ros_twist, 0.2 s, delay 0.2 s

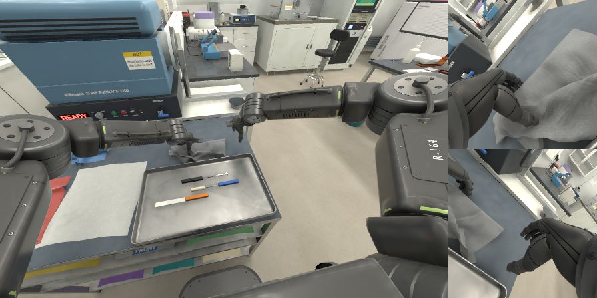R 590 -162 100, 0 0 -100, 100 5 0, 60, tips 13 3 105, 18 75 105, 3 76 105, -11 76 102, -24 77 91. L 629 43 15, 0 0 -100, -99 15 0, 67, tips 13 0 105, 18 -80 106, 3 -79 105, -10 -79 102, -23 -79 90. Base. Camera 134 -16 507, 68 -13 -72, -19 -98 0

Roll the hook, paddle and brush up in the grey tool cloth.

right_twist: {linear: {x: 0.000, y: 0.000, z: 0.000}, angular: {x: 0.00, y: 0.00, z: 0.00}}
right_gripper: {position: 0.060}
right_thumb: {thumb_x: 0.000, thumb_y: 0.000, thumb_z: 0.000}
right_index: {index_x: 0.000, index_y: 0.000, index_z: 0.000}
right_middle: {middle_x: 0.000, middle_y: 0.000, middle_z: 0.000}
right_ring: {ring_x: 0.000, ring_y: 0.000, ring_z: 0.000}
right_little: {little_x: 0.000, little_y: 0.000, little_z: 0.000}
left_twist: {linear: {x: 0.000, y: 0.000, z: 0.000}, angular: {x: 0.00, y: 0.00, z: 0.00}}
left_gripper: {position: 0.037}
left_thumb: {thumb_x: 0.000, thumb_y: -0.024, thumb_z: 0.000}
left_index: {index_x: 0.000, index_y: 0.027, index_z: 0.000}
left_middle: {middle_x: 0.000, middle_y: 0.035, middle_z: 0.000}
left_ring: {ring_x: 0.000, ring_y: 0.035, ring_z: 0.000}
left_little: {little_x: 0.000, little_y: 0.005, little_z: -0.002}
cmd_vel: {linear: {x: 0.000, y: 0.000}, angular: {z: 0.00}}
